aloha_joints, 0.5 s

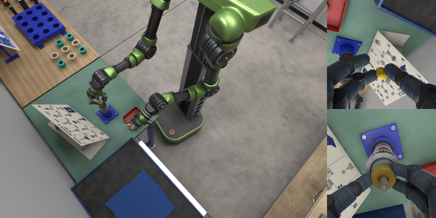R joints -16 17 89 -11 -66 -164, 620 -86 1056, 1 0 -100, -100 -1 -1, 23, tips 0 -20 144, 12 21 146, -12 20 146. L joints -4 -14 126 -18 -52 -126, 524 182 1131, 51 -27 -82, 75 61 26, 12, tips 0 12 146, 12 -24 147, -12 -11 147. Torso joints 832. Base. Camera 591 596 2257, -23 -33 -92, -86 51 3
[-0.075, -0.244, 2.204, -0.318, -0.906, -2.194, 0.10, 0.000, 0.012, 0.146, 0.012, -0.024, 0.147, -0.012, -0.011, 0.147, -0.279, 0.292, 1.545, -0.189, -1.154, -2.856, 0.18, 0.000, -0.020, 0.144, 0.012, 0.021, 0.146, -0.012, 0.020, 0.146, 0.832, 0.000, 0.000, 0.000]

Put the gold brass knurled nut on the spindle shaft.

[-0.073, -0.242, 2.202, -0.315, -0.906, -2.196, 0.00, 0.000, 0.004, 0.143, 0.012, -0.024, 0.147, -0.012, 0.001, 0.143, -0.330, 0.333, 1.481, -0.459, -1.281, -2.408, 0.07, 0.000, -0.011, 0.142, 0.012, 0.014, 0.143, -0.012, 0.011, 0.144, 0.832, 0.000, 0.000, 0.000]
